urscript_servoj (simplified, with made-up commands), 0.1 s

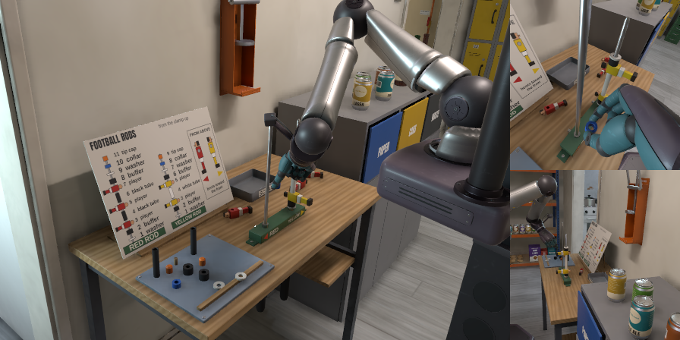R joints 1 67 59 126 71 -92 16, 406 190 173, 40 21 -89, 46 -89 0, 7, tips 15 31 124, 16 60 125, 7 45 64, -10 42 57, -22 42 52. Torso joints 721. Base. Camera -320 895 652, 69 -60 -41, -64 -77 4
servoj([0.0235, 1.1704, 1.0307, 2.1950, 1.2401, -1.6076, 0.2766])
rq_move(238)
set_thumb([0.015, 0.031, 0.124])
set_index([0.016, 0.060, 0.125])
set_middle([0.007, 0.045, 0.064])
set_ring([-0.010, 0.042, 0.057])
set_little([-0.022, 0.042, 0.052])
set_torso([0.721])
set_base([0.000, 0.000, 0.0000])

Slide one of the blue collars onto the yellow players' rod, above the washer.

servoj([0.1910, 1.0256, 1.1590, 2.2474, 1.3864, -1.6101, 0.2161])
rq_move(255)
set_thumb([0.016, 0.042, 0.120])
set_index([0.018, 0.048, 0.121])
set_ring([-0.010, 0.043, 0.056])
set_little([-0.022, 0.042, 0.051])
